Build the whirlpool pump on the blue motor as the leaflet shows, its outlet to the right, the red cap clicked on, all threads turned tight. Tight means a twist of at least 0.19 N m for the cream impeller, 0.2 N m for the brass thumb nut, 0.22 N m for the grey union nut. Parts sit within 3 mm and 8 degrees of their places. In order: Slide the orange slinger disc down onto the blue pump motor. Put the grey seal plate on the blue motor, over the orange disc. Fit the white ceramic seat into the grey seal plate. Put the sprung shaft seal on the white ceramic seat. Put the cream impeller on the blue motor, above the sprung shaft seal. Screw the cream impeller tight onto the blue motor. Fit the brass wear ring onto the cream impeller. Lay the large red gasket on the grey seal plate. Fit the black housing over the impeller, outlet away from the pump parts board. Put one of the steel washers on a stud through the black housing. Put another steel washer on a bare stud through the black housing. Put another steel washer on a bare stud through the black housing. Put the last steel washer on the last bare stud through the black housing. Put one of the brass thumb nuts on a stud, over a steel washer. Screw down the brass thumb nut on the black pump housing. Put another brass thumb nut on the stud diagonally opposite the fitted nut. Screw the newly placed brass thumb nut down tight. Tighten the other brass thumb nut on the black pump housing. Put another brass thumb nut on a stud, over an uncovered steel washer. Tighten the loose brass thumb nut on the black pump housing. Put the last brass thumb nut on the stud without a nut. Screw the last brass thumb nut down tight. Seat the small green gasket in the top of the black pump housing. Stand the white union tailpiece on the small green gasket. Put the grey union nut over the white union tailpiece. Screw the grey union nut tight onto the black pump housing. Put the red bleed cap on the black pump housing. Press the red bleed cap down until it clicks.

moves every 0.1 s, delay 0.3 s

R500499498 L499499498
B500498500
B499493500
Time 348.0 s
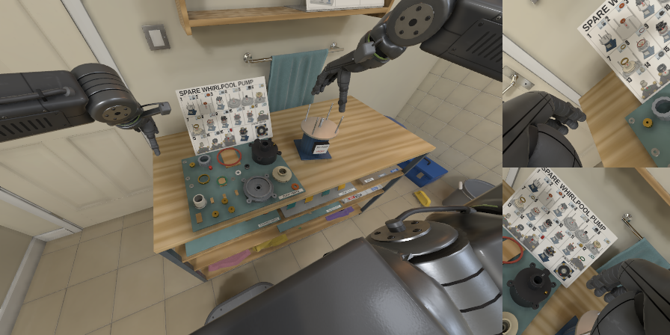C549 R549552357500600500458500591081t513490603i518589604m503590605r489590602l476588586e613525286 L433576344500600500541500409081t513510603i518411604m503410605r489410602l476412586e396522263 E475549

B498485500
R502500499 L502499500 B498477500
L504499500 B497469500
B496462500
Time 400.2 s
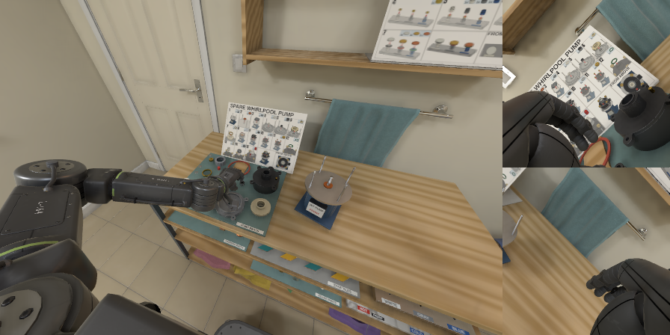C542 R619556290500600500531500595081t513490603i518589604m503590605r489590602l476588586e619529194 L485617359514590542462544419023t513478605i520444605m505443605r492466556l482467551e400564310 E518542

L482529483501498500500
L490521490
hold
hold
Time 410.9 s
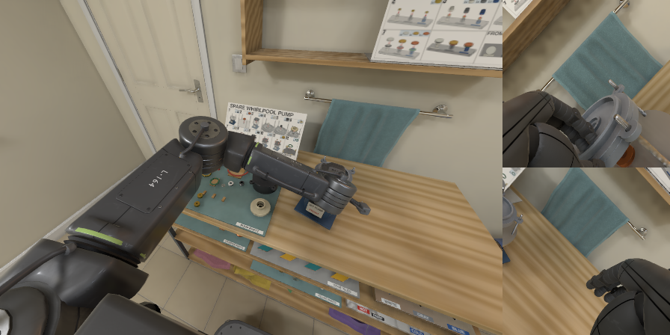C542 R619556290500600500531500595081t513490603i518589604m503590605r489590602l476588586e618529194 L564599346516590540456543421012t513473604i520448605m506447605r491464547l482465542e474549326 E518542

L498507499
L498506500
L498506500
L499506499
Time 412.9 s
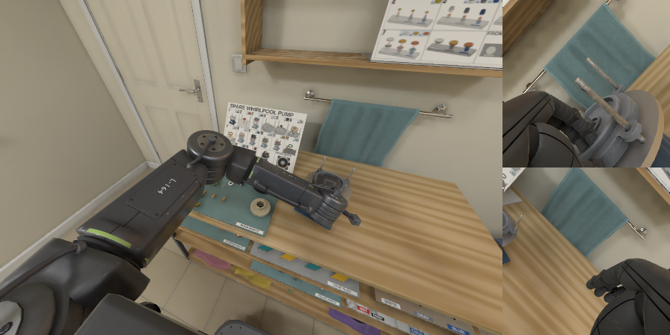C542 R619556290500600500531500595081t513490603i518589604m503590605r489590602l476588586e618529194 L564611346516590540456543421013t513473604i520448605m506447606r491464547l482465542e475557326 E518542

L498499499500500500500t502487496i499506498m499508496
Lt501496499i500502500m500503499
Lt500501500i500499500m500499500
L499499499t500501500i500499500
Lt500501500i500498500m500498500
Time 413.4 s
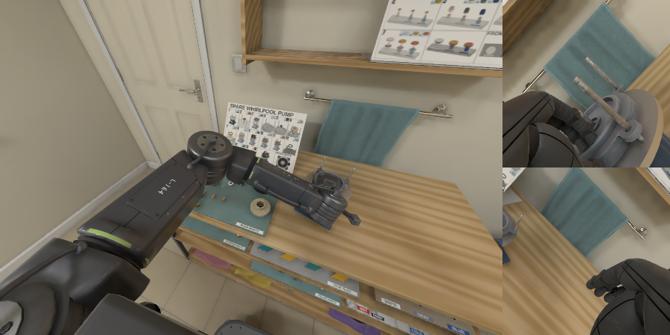C542 R619556290500600500531500595081t513490603i518589604m503590605r489590602l476588586e618529194 L564611346516590540456543421013t513473604i520448605m506447605r491464547l482465542e475557326 E518542

Lt500502500i500498500m500498500
Lt500503500i500496500m500496500
Li500498500
Lr500500501l500500501
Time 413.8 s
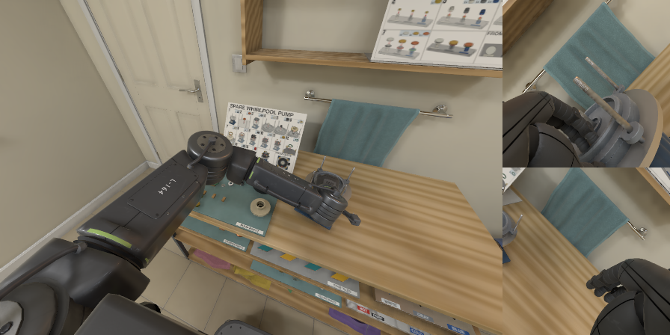C542 R619556290500600500531500595081t513490603i518589604m503590605r489590602l476588586e618529194 L564611346516590540456543421017t512475605i520446606m506445606r491464547l482465542e475557326 E518542

Lm500500499r500502505l500502504
Lr500501504l500501503
Lm499501500r500503504l501501505
Lr500501504
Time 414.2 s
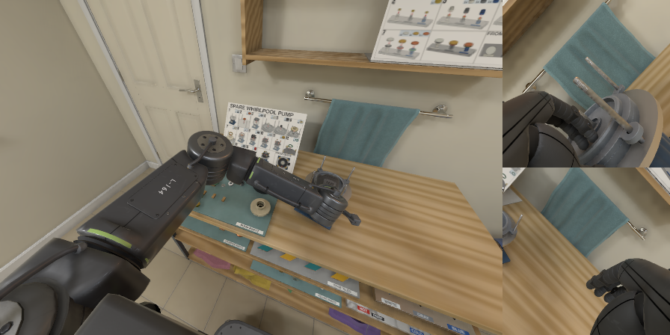C542 R619556290500600500531500595081t513490603i518589604m503590605r489590602l476588586e618529194 L564611346516590540456543421023t512478605i520443606m506442606r491464547l481465543e475557326 E518542

Lr500501504l501501503
L498498499r500499503l500501502
L498491499r500500501l500500501
L499482499r500500501l500500501
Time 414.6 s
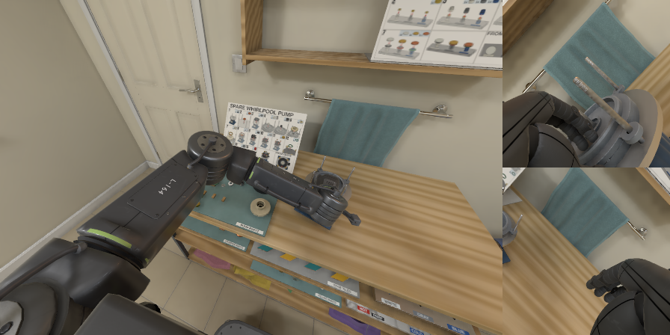C542 R619556290500600500531500595081t513490603i518589604m503590605r489590602l476588586e618529194 L564611346516590540456543421022t512478605i520443606m505443606r491467553l482467548e476557326 E518542

L499474500
L499471500
L499477500
L499486499
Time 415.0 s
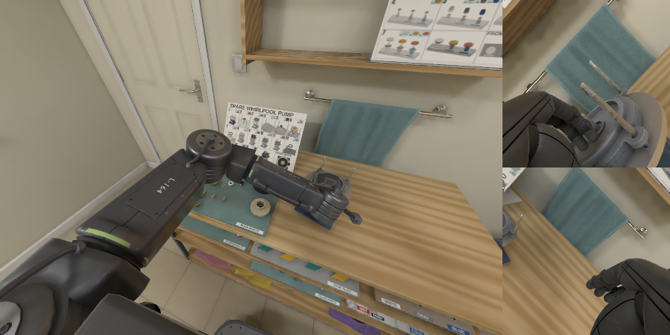C542 R619556290500600500531500595081t513490603i518589604m503590605r489590602l476588586e618529194 L564608346516590540456543421022t512478605i520443606m505443606r492467555l482467550e475557326 E518542

Le500495500
hold
hold
L498499499
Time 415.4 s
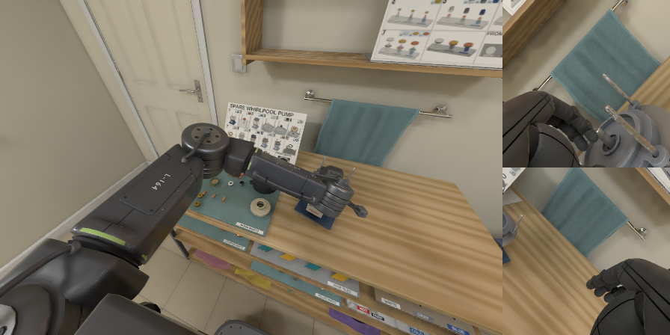C542 R619556290500600500531500595081t513490603i518589604m503590605r489590602l476588586e618529194 L564602346516590540456543421022t512478605i520443606m505443606r492467556l482467550e474553326 E518542

L498497499t500502500i500498500m500498500
L498484500t500506500i500494500m500494500
L496469502e496480500
L489458510498500501500e486473502
L479456520497500501500
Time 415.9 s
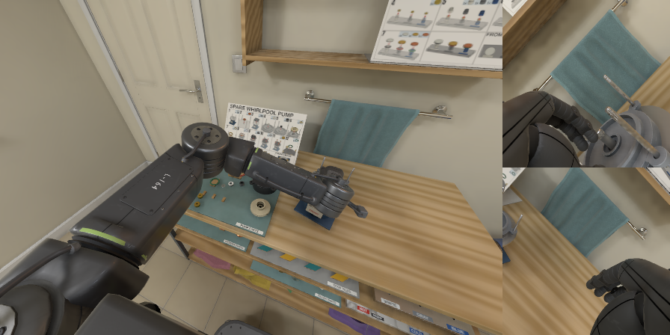C542 R619557290500600500531500595081t513490603i518589604m503590605r489590602l476588586e619529194 L564602346516590540456543421023t512478605i520443606m505443606r492467556l482467550e474553326 E518542

L465469532494501502500
L454485542493501503500
L445500547492501504500e446497507
L441508548492501504500e446499504
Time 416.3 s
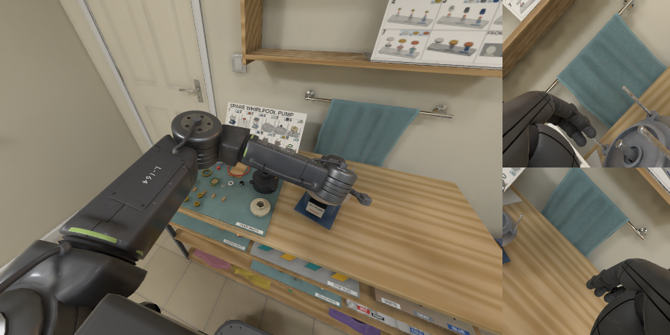C542 R619556290500600500531500595081t513490603i518589604m503590605r489590602l476588586e618529194 L562591349515591539456541420034t512484605i520438606m505437606r492467556l482467550e470545327 E518542

L439514545492501504500
L438518542492501503500
L437522539491501503500
L436526537491501503500e453509495
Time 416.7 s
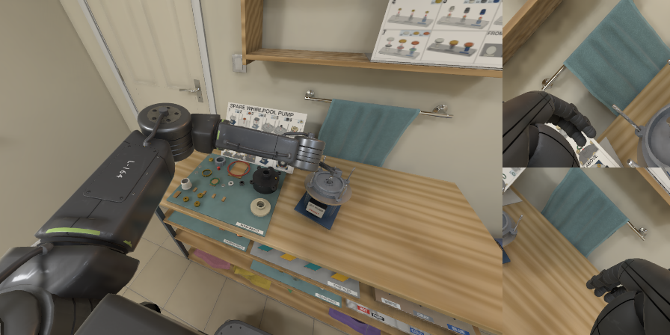C542 R619556290500600500531500595081t513490603i518589604m503590605r489590602l476588586e619529194 L547589362512594531453533418034t512484605i520437606m505437606r492467556l482467550e455543329 E518542

L436528534491501504500e459509494
L436531531492501504500e461507492
L436534528492501504500
L436536525493501503500
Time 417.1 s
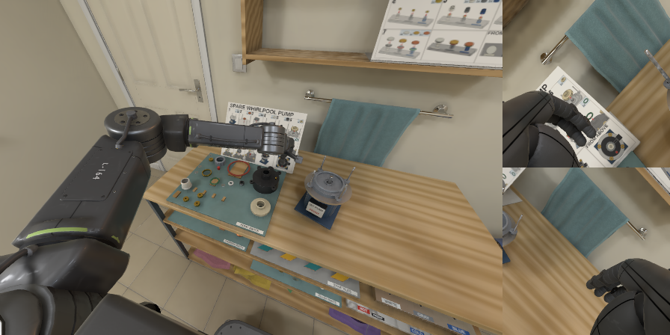C542 R619556290500600500531500595081t513490603i518589604m503590605r489590602l476588586e619529194 L529595374509597522451524416034t512484605i520437606m505437606r492467556l482467550e439546329 E518542

L436539523493501503500
L437541520493501503500
L438543517492500503500e477514492
L440543515493500503500e481513492
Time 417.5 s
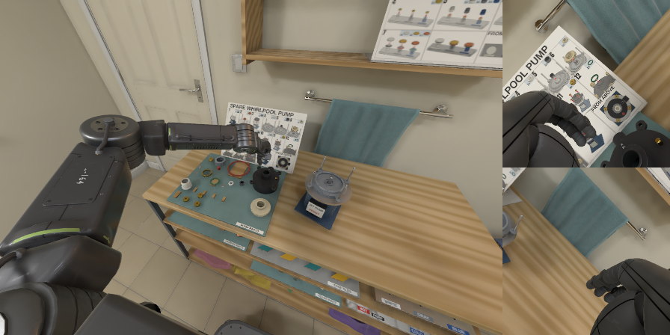C542 R619556290500600500531500595081t513490603i518589604m503590605r489590602l476588586e619529194 L509606383505599514449515415034t512484605i520437606m505437606r492467556l482467550e428549326 E518542

L445542512493500503500e486512493
L451540509495501502500
L463537506496501502500
L475533503
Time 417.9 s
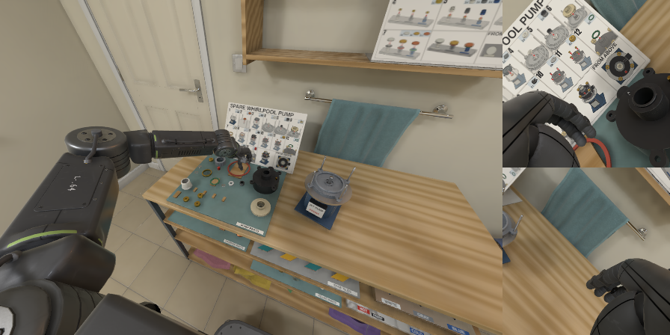C542 R619556290500600500531500595081t513490603i518589604m503590605r489590602l476588586e619529194 L491619389503600506448506415034t512484605i520437606m505437606r492467556l482467550e420553323 E518542

L486522501
hold
hold
L499501499
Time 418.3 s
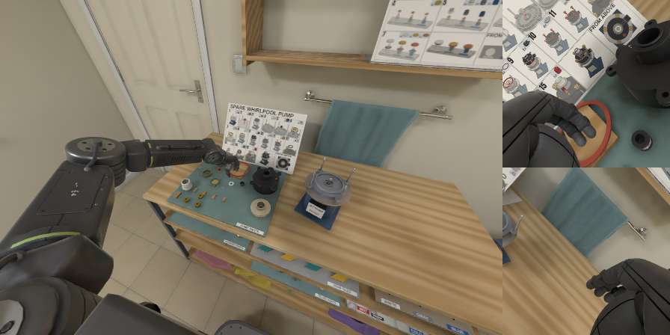C542 R619557290500600500531500595081t513490603i518589604m503590605r489590602l476588586e619529194 L478632392500600500447501415034t512484605i520437606m505437606r492467556l482467550e417559322 E518542

hold
hold
L500509497499500500500
L500519494
L500527493
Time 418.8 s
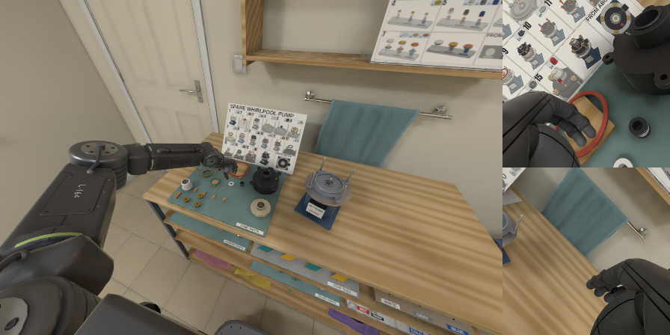C542 R619557290500600500531500595081t513490603i518589604m503590605r489590602l476588586e619529194 L476635392500600500447500415034t512484605i520437606m505437606r492467556l482467550e417560322 E518542

L499530494
L499527496
L499522497
L499514498
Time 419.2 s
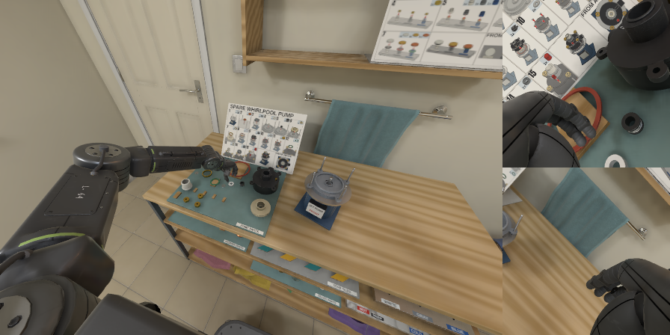C542 R619557290500600500531500595081t513490603i518589604m503590605r489590602l476588586e619529194 L476639391500600499447499415034t512484605i520437606m505437606r492467556l482467550e418562322 E518542

hold
hold
hold
Lt500495500i500503500m500503500
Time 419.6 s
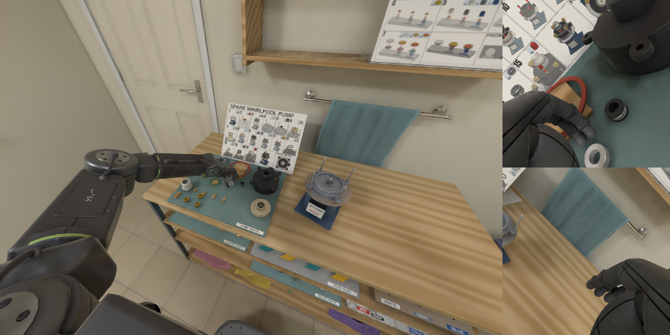C542 R619557290500600500531500595081t513490603i518589604m503590605r489590602l476588586e619529194 L476647390500600499447499415034t512484605i520437606m505437606r492467556l482467550e420566322 E518542

Lt500493500i500506500m500505500
hold
Lt500494500i500506500m500505500
Lt500495500i500507500m500505500
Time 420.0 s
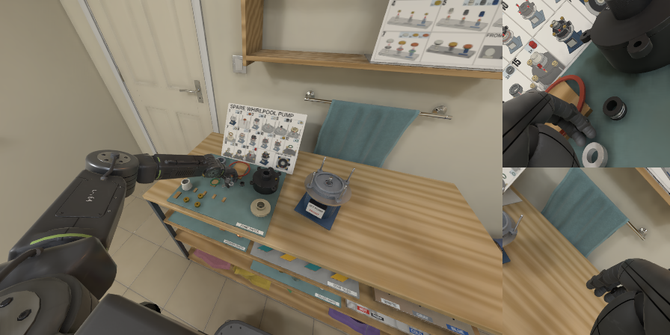C542 R619557290500600500531500595081t513490603i518589604m503590605r489590602l476588586e619529194 L476647390500600500447500415031t512482605i520438606m505438605r492467556l482467550e420567322 E518542

Lt500495500m500505500
Lt500498499i500502499m500501499
Lt501493498i499504499m500502499r500500499l500500499
Lt501491497i499504498m500503498r500500497l501500498
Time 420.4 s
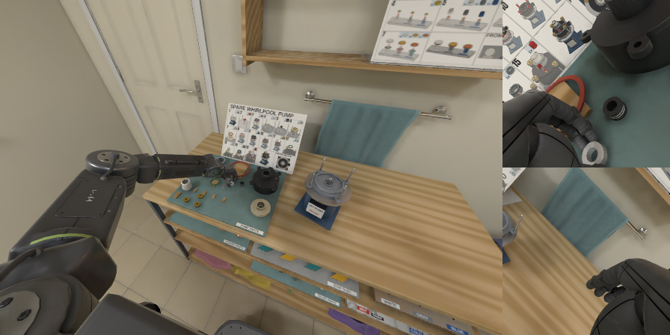C542 R619557290500600500531500595081t513490603i518589604m503590605r489590602l476588586e619529194 L476647390500600500447500415021t512477605i520444606m505443606r492467556l482467550e420567322 E518542

Lt501490498i499505499
Lm500504499l501500498
Lt501492498r500500498l500500498
hold
hold
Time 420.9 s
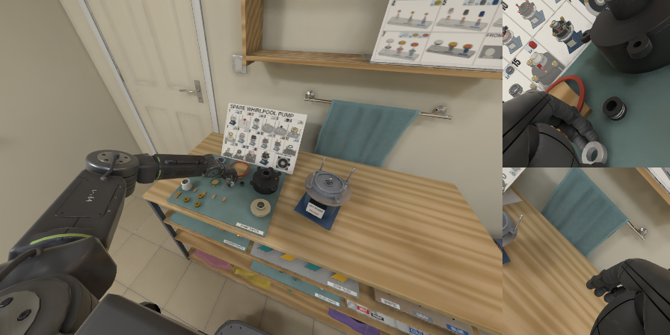C542 R619557290500600500531500595081t513490603i518589604m503590605r489590602l476588586e619529194 L476647390500600499447500415019t513476604i520444606m505444605r492467553l482467548e420567322 E518542

L503487500r500500498l500499498e500492502
L509475500500501500500e500486503
L524464500500504500500e507481506
L540460498500507500500
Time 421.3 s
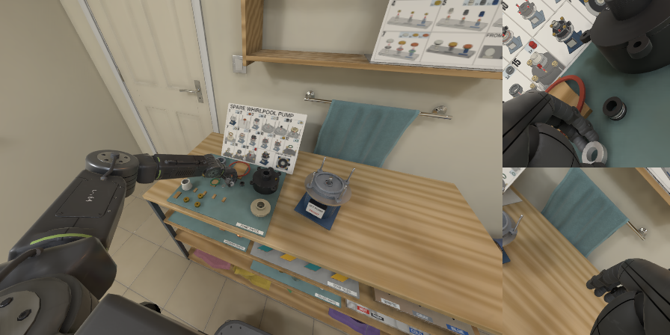C542 R619557290500600500531500595081t513490603i518589604m503590605r489590602l476588586e619529194 L476647390500600500447500415019t513476605i520444606m505444605r492467552l482467547e420567322 E518542

L554461496500510500500r500499499l500499499
L561463495500511500500
L564463493500512500500
L564464491500512500500e538485512
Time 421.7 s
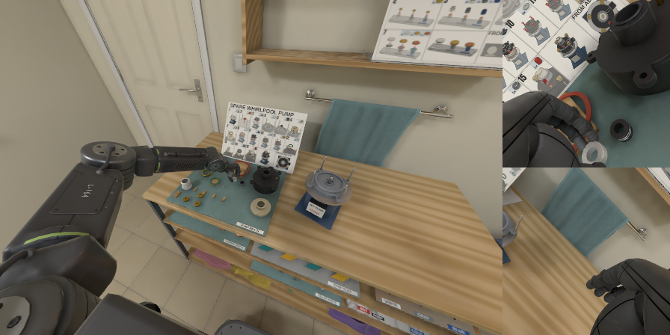C542 R619556290500600500531500595081t513490603i518589604m503590605r489590602l476588586e619529194 L482638390500600500445500417019t513476605i520444606m505444605r492467550l482466545e421561323 E518542

L564463488500512499500t500492498r500499499
L564464486500511499500
L564464484500511499500
L563465482500511500500
